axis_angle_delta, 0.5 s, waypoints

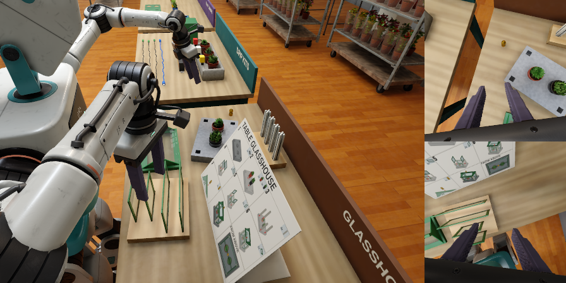R 300 -210 301, 0 0 -100, -57 -82 0, 72. L 543 391 235, 28 10 -96, 31 -95 -1, 42. Base. Camera 314 -618 768, 23 72 -66, 96 -28 3

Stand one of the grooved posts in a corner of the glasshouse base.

right position: 0.0 0.0 0.0; rotation: 0.11 0.05 0.99 0.5
left position: -0.1 0.0 0.1; rotation: -0.17 -0.98 -0.12 0.2; gripper: 4.1
base: 0.9 -0.2 -15.6
